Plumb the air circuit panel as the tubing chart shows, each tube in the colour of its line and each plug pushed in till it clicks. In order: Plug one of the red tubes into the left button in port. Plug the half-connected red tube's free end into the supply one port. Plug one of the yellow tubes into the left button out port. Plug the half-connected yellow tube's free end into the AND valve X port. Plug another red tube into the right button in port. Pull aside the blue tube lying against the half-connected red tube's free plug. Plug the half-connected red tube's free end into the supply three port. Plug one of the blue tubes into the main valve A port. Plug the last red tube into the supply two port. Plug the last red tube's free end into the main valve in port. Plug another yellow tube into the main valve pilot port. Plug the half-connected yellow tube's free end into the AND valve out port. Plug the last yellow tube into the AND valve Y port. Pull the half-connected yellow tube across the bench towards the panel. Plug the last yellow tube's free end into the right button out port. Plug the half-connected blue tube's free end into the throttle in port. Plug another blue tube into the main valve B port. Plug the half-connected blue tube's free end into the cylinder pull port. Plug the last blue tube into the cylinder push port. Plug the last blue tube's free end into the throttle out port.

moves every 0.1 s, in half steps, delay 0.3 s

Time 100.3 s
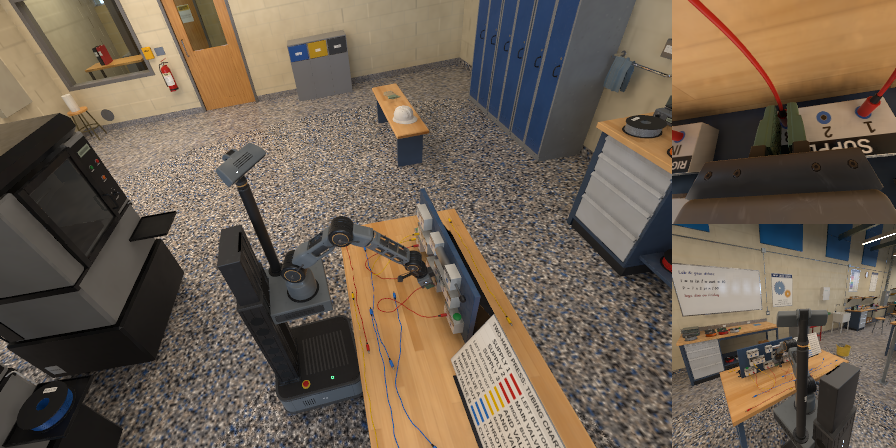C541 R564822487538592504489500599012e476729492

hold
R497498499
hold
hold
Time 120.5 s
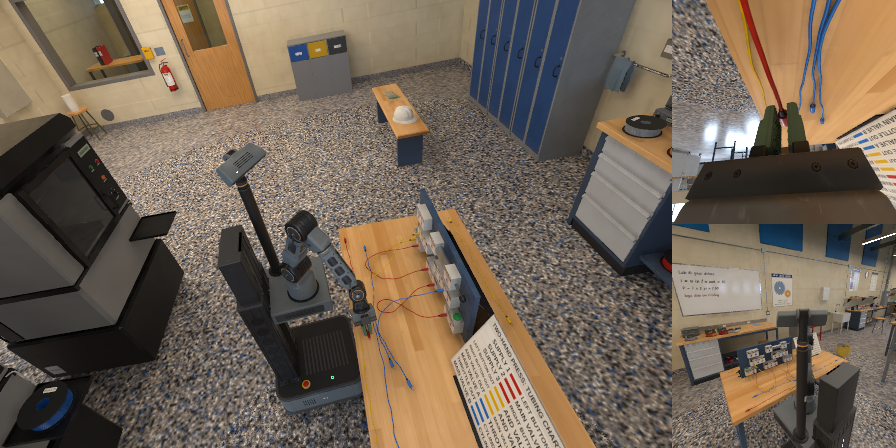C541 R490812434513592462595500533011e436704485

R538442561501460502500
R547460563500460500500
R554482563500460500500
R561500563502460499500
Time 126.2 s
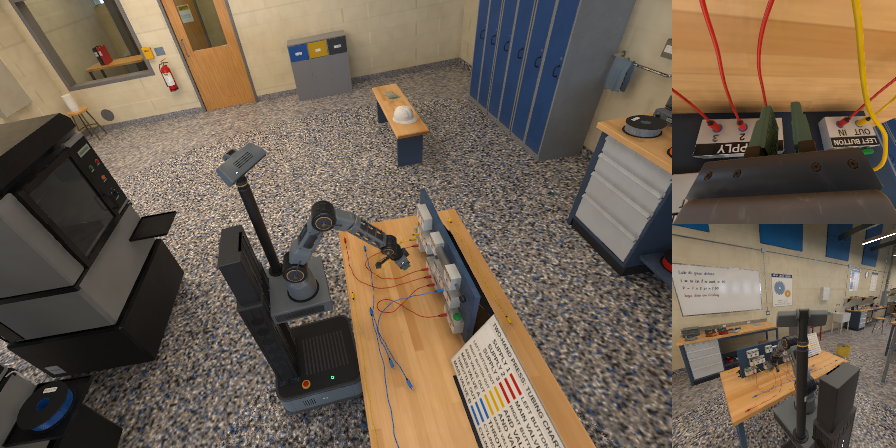C541 R536816518536592517456500590019e457712503

R414504572500462500500
R415506574500462500500
R417506574501460502500
R422506574501460502500
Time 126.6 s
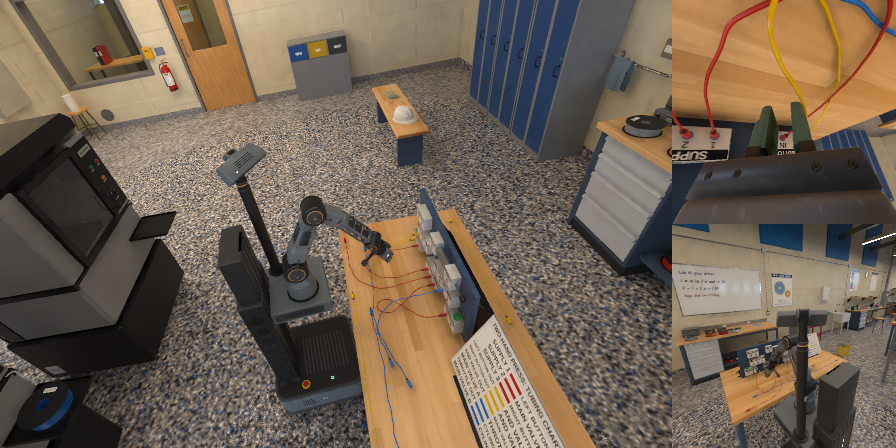C541 R519817532530592526435500576019e450708505

R426504573501460502500
R429504574501460502500
R432504574501460502500
R435504575500460500500
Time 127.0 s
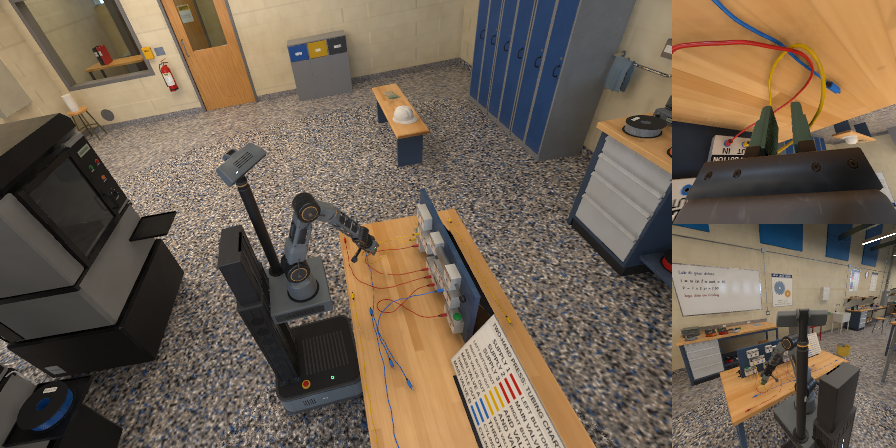C541 R499818550521592534414500551019e442706510

R436504574500462500500
R437504575501462502500
R439504574501460502500
R441504573501460502500
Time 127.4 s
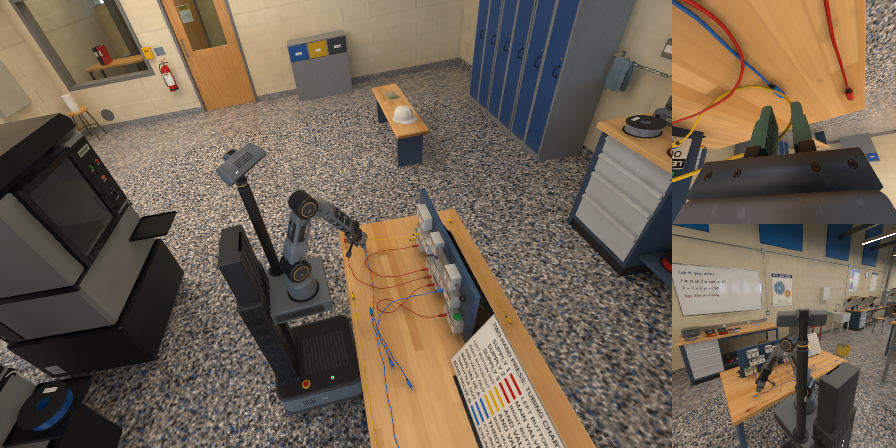C541 R487819563511592537404501528019e440706514

R445504568500464500500
R450504562500468500500
R463502546501476502500
R477502530501484502500
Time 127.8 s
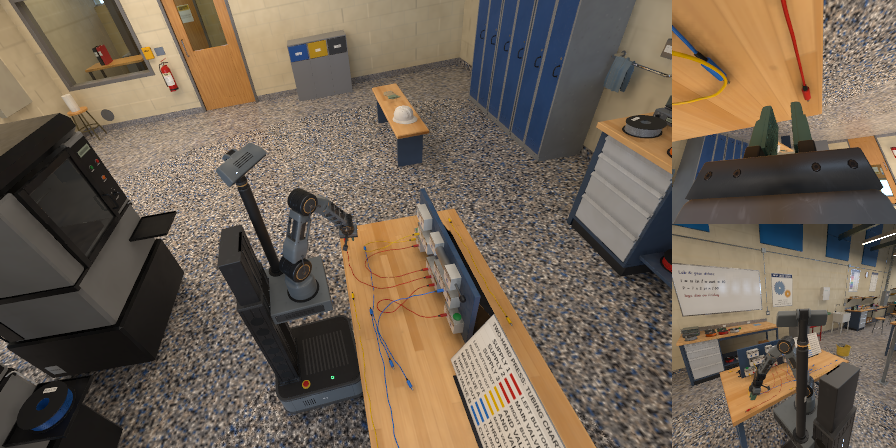C541 R474820579500592539400500499019e438707521

R490500514
hold
R500500500
hold
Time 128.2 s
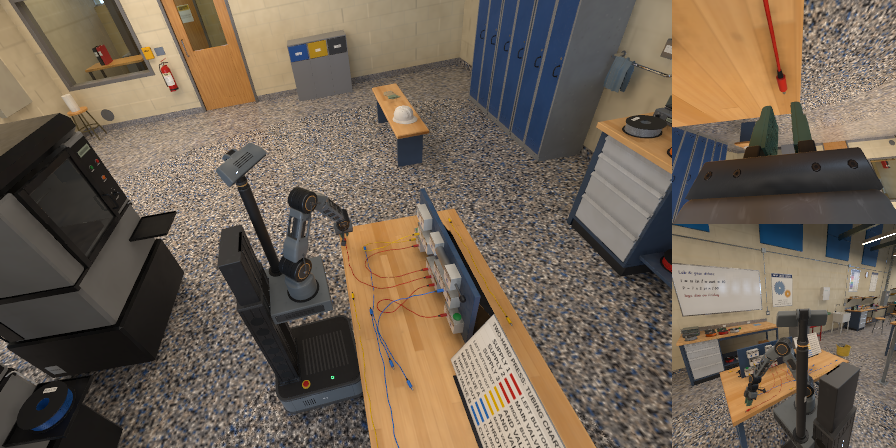C541 R467821588493592538401500483019e437709526

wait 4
R501526494500506500500
R502554492500510500500
R502560492500508500500
R501548497
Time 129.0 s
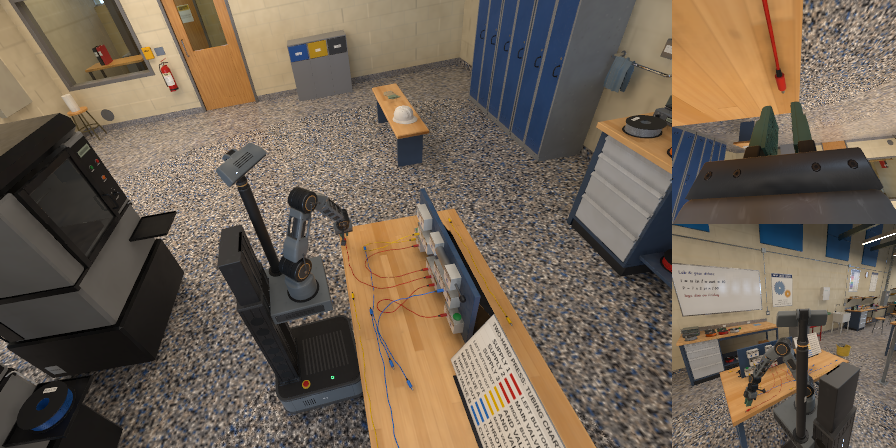C541 R467823587494592539401500485019e438709527

R499534498500502500500
R500522500
hold
R499506498500500500481
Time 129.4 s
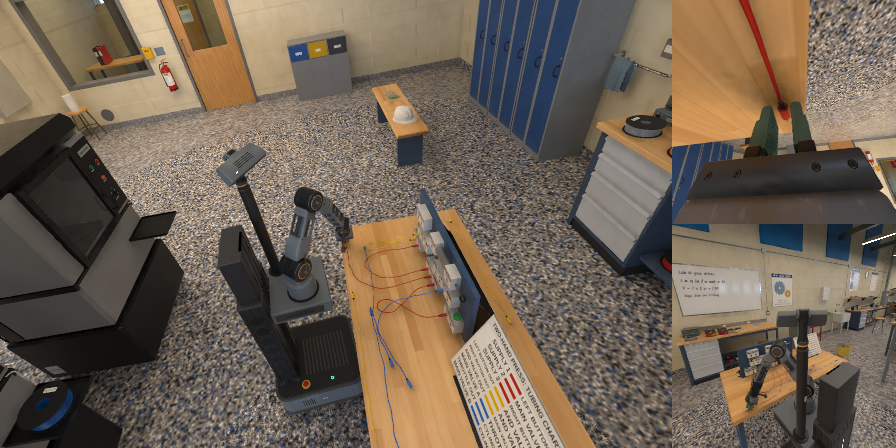C541 R467833586495592539401499489019e442713532

hold
hold
hold
hold
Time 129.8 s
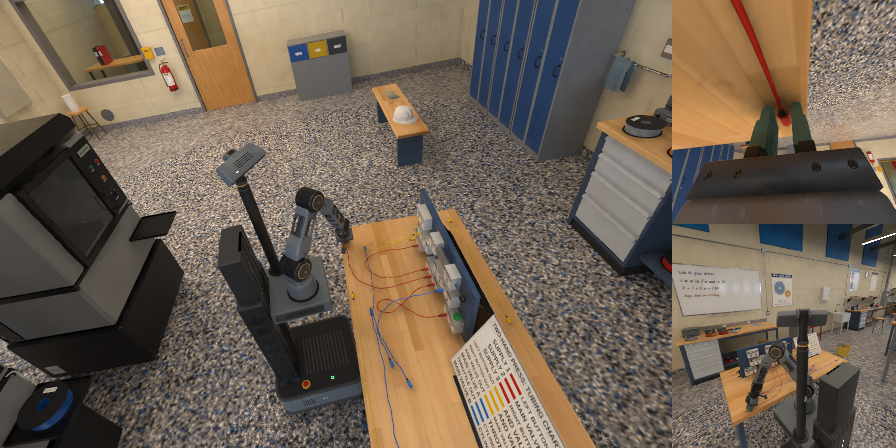C541 R467834586496592539401500489019e443714534

hold
hold
hold
hold
hold
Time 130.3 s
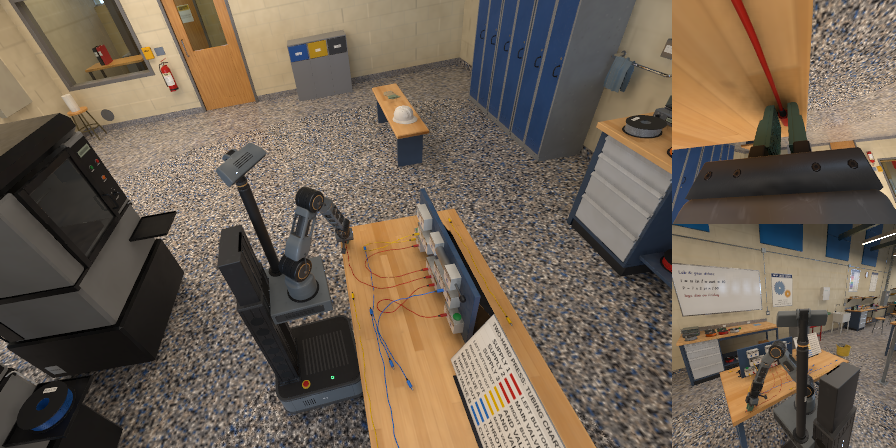C541 R467834586496592539401500489012e443714534

R502476492500502500500
R507446481500508500500
R519430453500518500500
R532436426498528501500
R538440412500534500500
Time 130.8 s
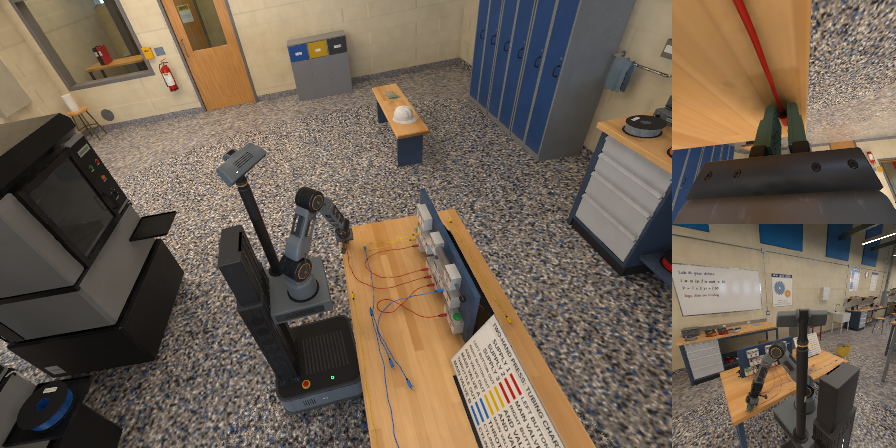C541 R467833586496592539401500490012e442713532

R538442410500534500500
R537442408498534501500
R538444410498536501500
R538444410499536498500
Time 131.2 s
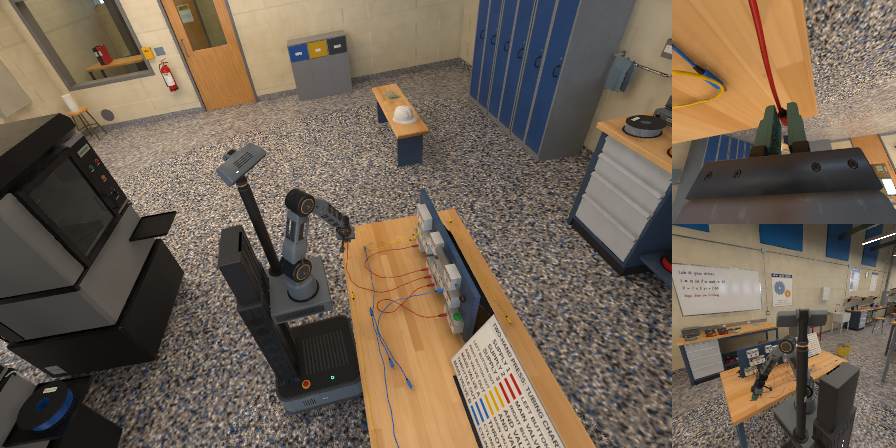C541 R473818572503592540400500509012e435705516

R542446407499536498500
R546450407498536501500
R552454408498536501500
R559460408497536499500
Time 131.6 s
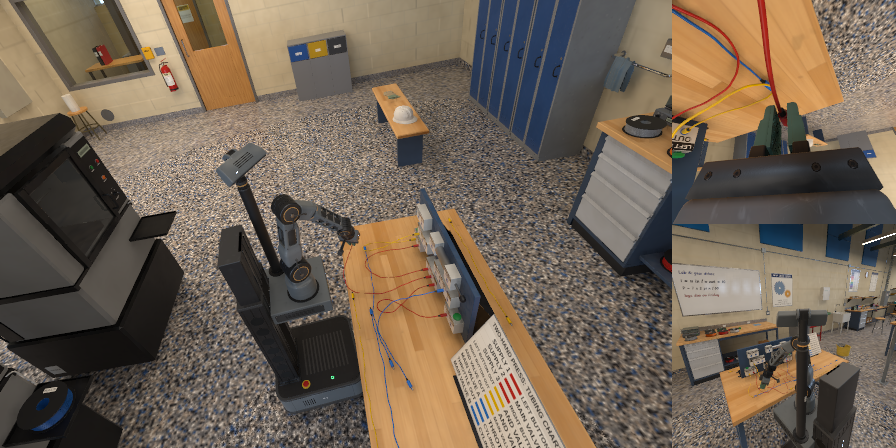C541 R481806553513592538406500534012e422701502

R563468407499536498500
R570476410500534500500
R574484412498534501500
R580492415497534499500
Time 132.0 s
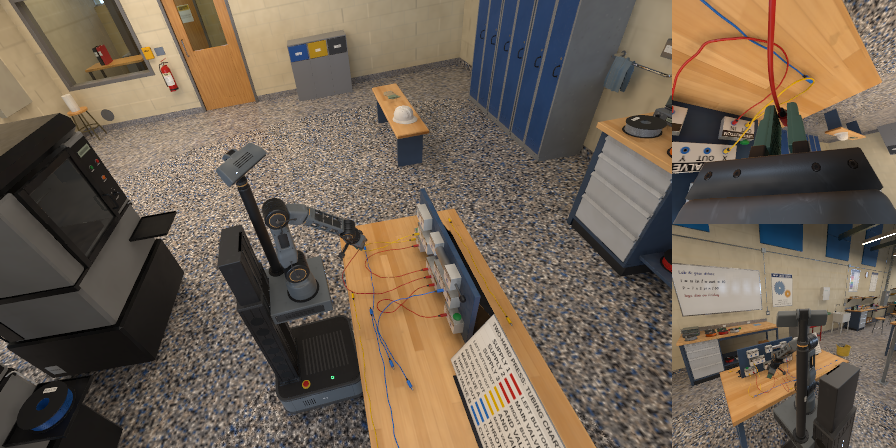C541 R491796533522592533418499558012e414700498

R584500417499534498500
R585504419499532498500
R588508422499532498500
R588508422500532500500
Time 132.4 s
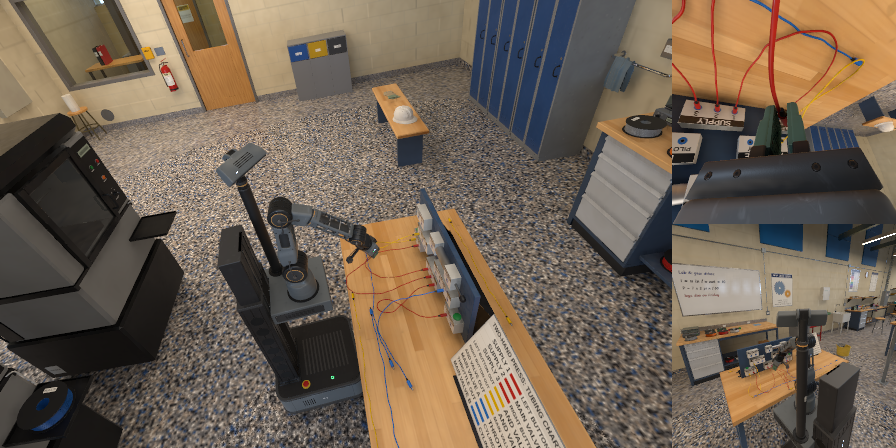C541 R509792512531592525438499578012e424701498

R588510422500532500500
R588510422499532498500
R588510422499530498500
R588508422499530498500
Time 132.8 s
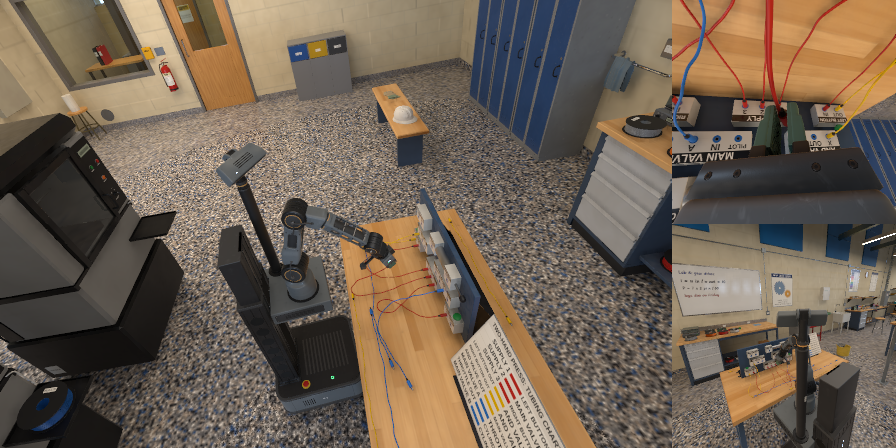C541 R525793497535592519455499589012e436703496

R585508426499530498500
R577510442499524498500
R566512458499518498500
R552512477499510498500
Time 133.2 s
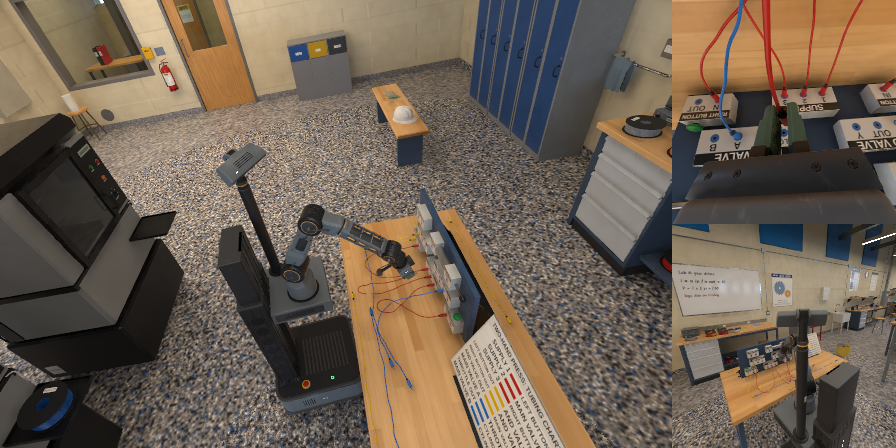C541 R544795480538592510476499597012e451709491

R538512492500504500500
R522506500
hold
hold
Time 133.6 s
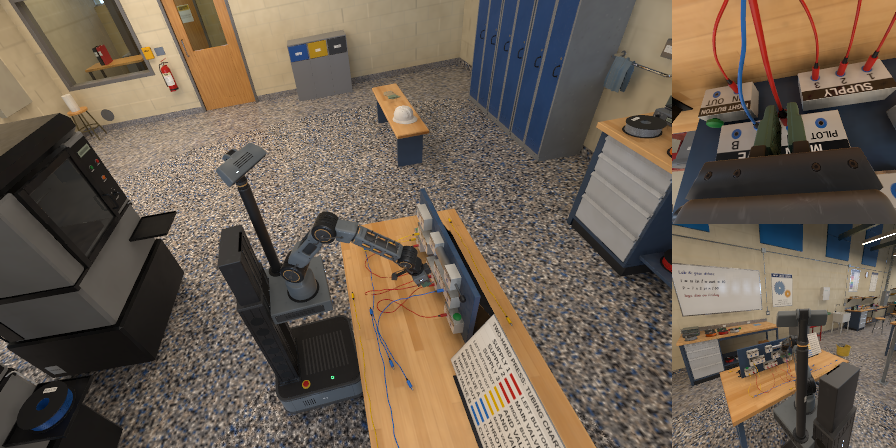C541 R558798471540592505490500599012e463717487

hold
hold
hold
hold
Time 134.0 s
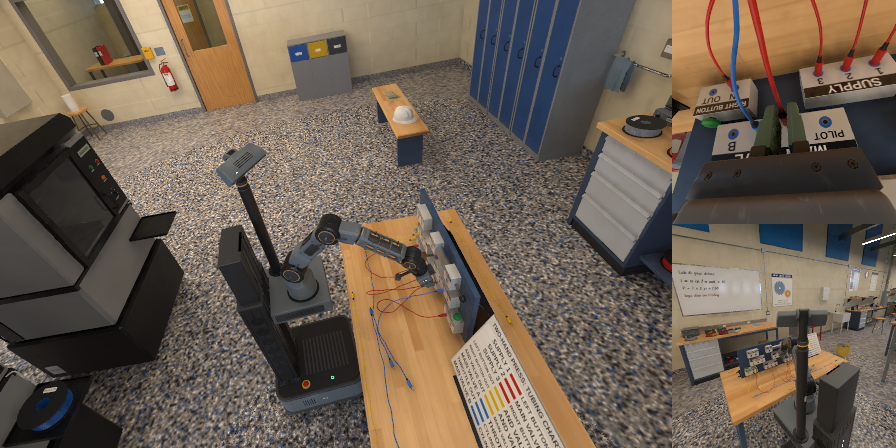C541 R560798471540592504490499599012e465719486

hold
hold
hold
hold
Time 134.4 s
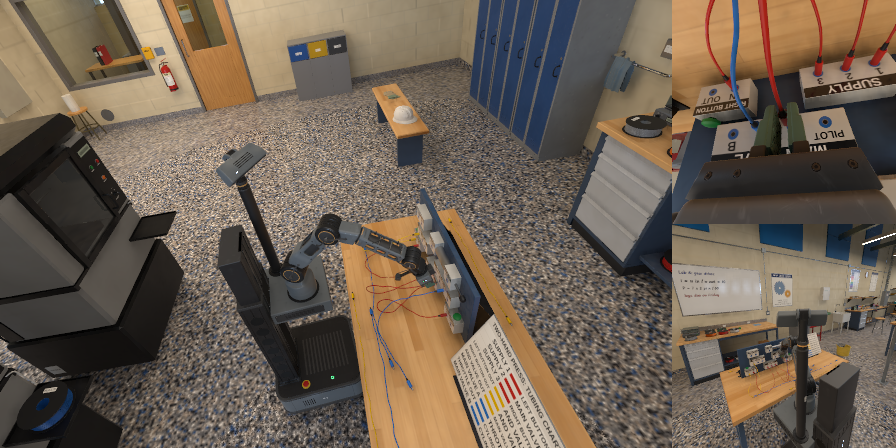C541 R560798471540592505490499599012e465719486

R506500506499500498500
R512500511
R514500510
R512500504
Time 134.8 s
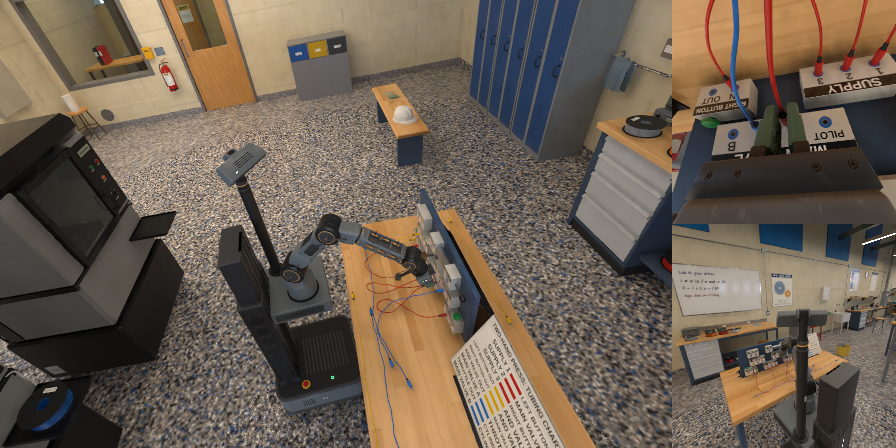C541 R561798471540592504490500599012e465719487

R516498502
R518500502
R521500503
R521498503
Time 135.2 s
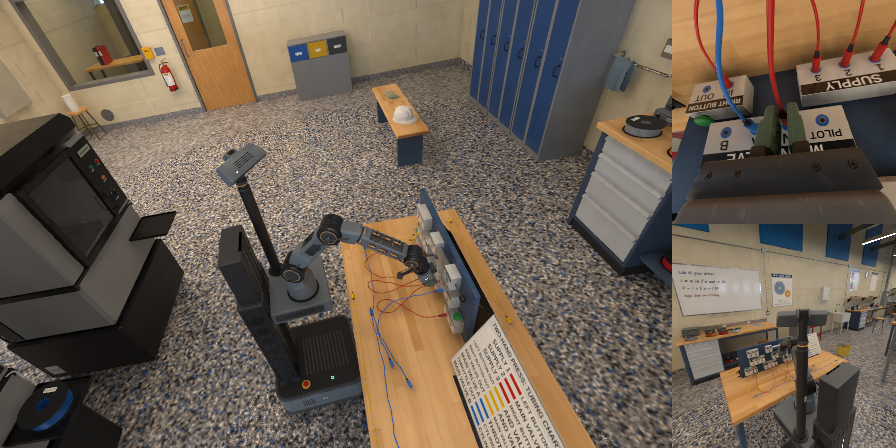C541 R563798473540592504490500599012e467720487

R520498501
hold
R504498499
R499498498
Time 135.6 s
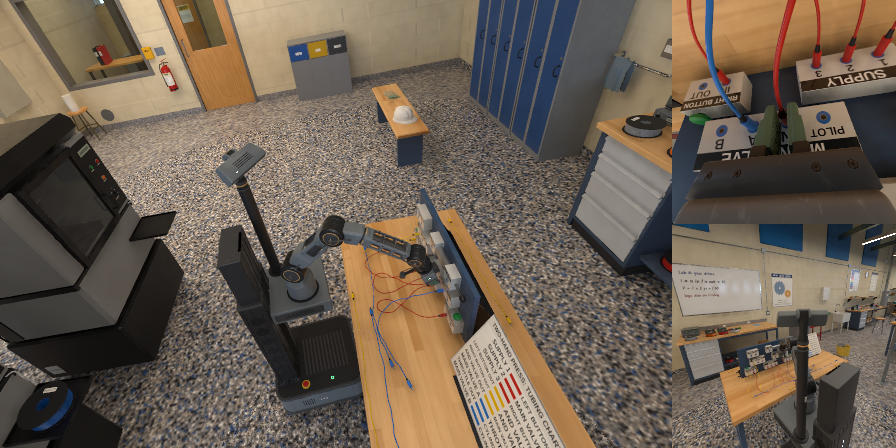C541 R566798473539592504490500599012e469722487

R497498499
hold
hold
hold
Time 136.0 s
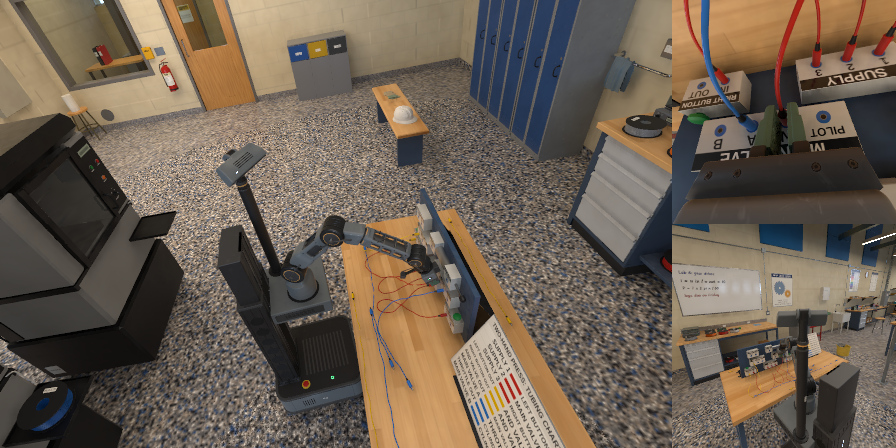C541 R566799473540592504490500599012e469722487

hold
R500498500500500500515
R500498500500500500508
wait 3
R500500500
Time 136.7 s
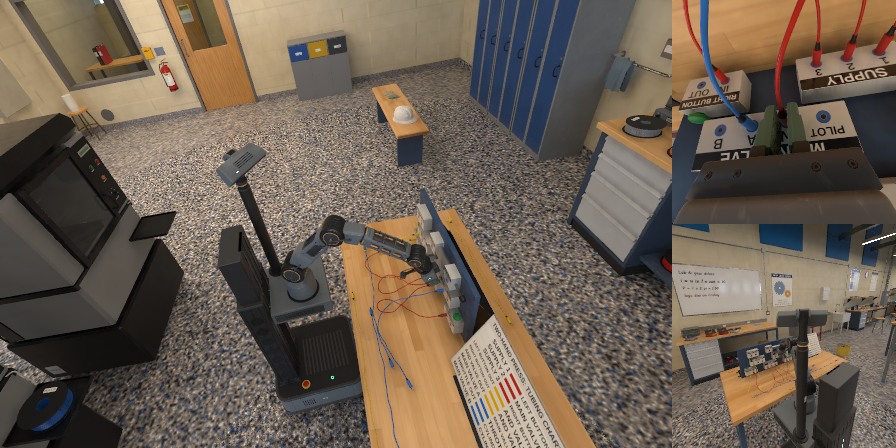C541 R566799473540592504490500600012e468722487

hold
R497498499
R481476501500496500500
R463460503500490500500
R445476508500478500500
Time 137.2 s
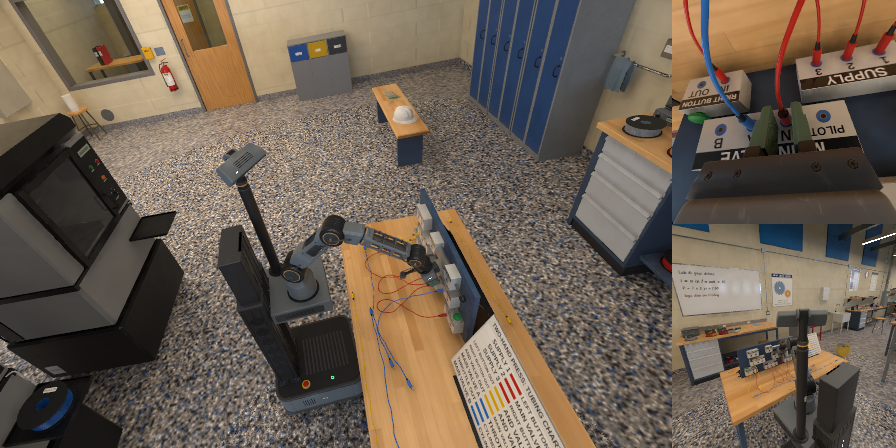C541 R566798473540591504490500600020e468722487

R434506513500468500500
R429522516501464502500
R427524517499462503500
R430524518498460501500
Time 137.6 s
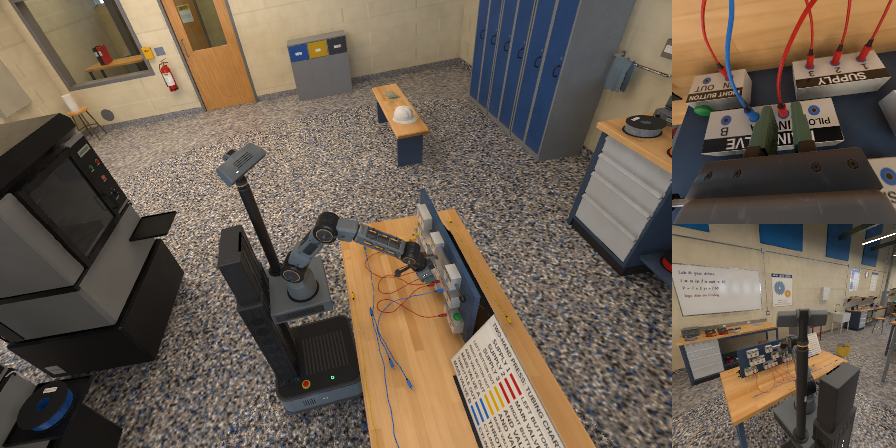C541 R559793474540591507482500598020e462716488

R430524518500462500500
R429524516501462502500
R429524516501462502500
R429524516500462500500
